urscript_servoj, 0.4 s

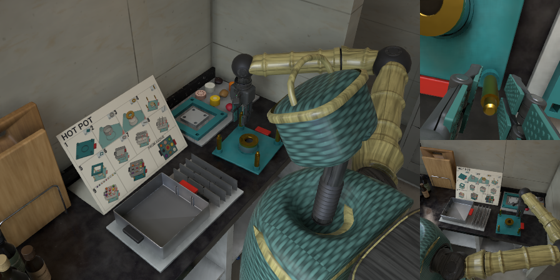R joints 114 64 61 107 -83 -80 -62, 700 -398 71, 0 -2 -100, 98 21 0, 30. Torso joints 508. Base. Camera -230 523 1121, 58 -47 -67, -64 -77 -1
servoj([1.9979, 1.1093, 1.0581, 1.8737, -1.4444, -1.4040, -1.0750])
rq_move(187)
set_torso([0.508])
set_base([0.000, 0.000, 0.0000])

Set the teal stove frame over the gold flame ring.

servoj([1.9984, 1.1140, 1.0773, 1.8756, -1.4410, -1.4232, -1.0747])
rq_move(182)
set_base([0.000, 0.000, -0.0004])
